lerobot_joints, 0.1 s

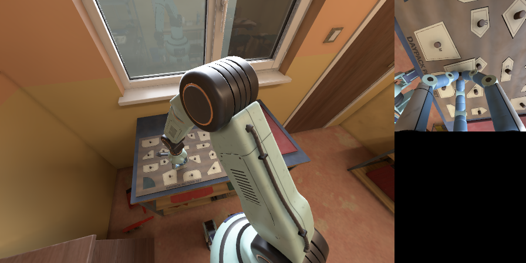R joints -29 34 115 -10 24 78, 375 220 68, 2 0 -100, 77 -64 2, 7, tips 0 -12 146, 10 6 146, -9 5 146. Torso joints 289. Base. Head -13 52. Camera 45 193 754, 61 -14 -78, -22 -98 0
{"j1.pos": -29.3, "j2.pos": 34.0, "j3.pos": 115.1, "j4.pos": -9.9, "j5.pos": 24.2, "j6.pos": 78.0, "grip.pos": 5, "thumb_x.pos": 0.0, "thumb_y.pos": -11.8, "thumb_z.pos": 145.9, "index_x.pos": 10.1, "index_y.pos": 5.9, "index_z.pos": 146.0, "middle_x.pos": -8.8, "middle_y.pos": 5.3, "middle_z.pos": 146.3, "t1.pos": 288.8, "forward.pos": 0.0, "left.pos": 0.0, "turn_left.pos": 0.0, "pan.pos": -12.7, "tilt.pos": 51.6}

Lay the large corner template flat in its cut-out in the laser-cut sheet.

{"j1.pos": -36.5, "j2.pos": 36.1, "j3.pos": 111.2, "j4.pos": -9.4, "j5.pos": 26.5, "j6.pos": 86.6, "grip.pos": 0, "thumb_x.pos": 0.0, "thumb_y.pos": -0.6, "thumb_z.pos": 140.1, "index_x.pos": -3.9, "index_y.pos": -3.1, "index_z.pos": 136.0, "middle_x.pos": 5.2, "middle_y.pos": -4.7, "middle_z.pos": 136.3, "t1.pos": 288.7, "forward.pos": -0.1, "left.pos": 0.1, "turn_left.pos": 0.0, "pan.pos": -12.7, "tilt.pos": 51.4}
